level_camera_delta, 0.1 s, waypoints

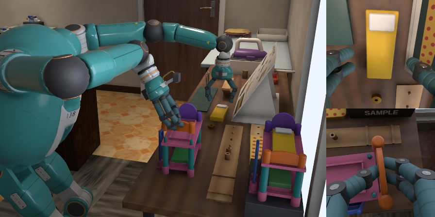R 39 416 923, 50 83 -23, -30 -7 -95, 1, tips 0 -8 144, 12 9 146, -12 10 146. L 244 521 1410, 0 100 1, 94 0 -34, 74, tips 0 46 146, 12 -45 146, -12 -45 146. Base. Camera 599, 0 37 93, 100 1 0

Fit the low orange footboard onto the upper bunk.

R502507503500499500499t500536473i500468481m500471483 L500500500500501499501t500500500i500500500m500500500 B500499500
